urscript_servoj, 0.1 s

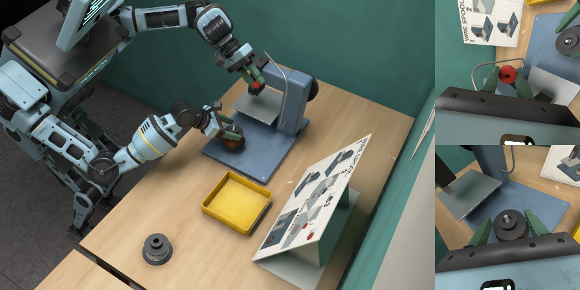R joints 87 1 -43 85 -150 66 12, 667 88 102, 63 56 -54, 66 -75 0, 70. L joints 130 32 -73 88 -121 75 131, 708 157 274, 77 -12 -63, -60 19 -77, 34. Torso joints 332. Base. Camera 1027 -905 1164, -26 62 -74, 90 43 4
servoj([1.5114, 0.0131, -0.7585, 1.4868, -2.6135, 1.1515, 0.2012]) # right
rq_move(93) # right
servoj([2.2615, 0.5667, -1.2765, 1.5357, -2.1183, 1.3163, 2.2877]) # left
rq_move(177) # left
set_torso([0.332])
set_base([0.000, 0.000, 0.0000])

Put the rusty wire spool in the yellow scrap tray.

servoj([1.5096, 0.0137, -0.7591, 1.4871, -2.6143, 1.1498, 0.2010]) # right
rq_move(185) # right
rq_move(255) # left
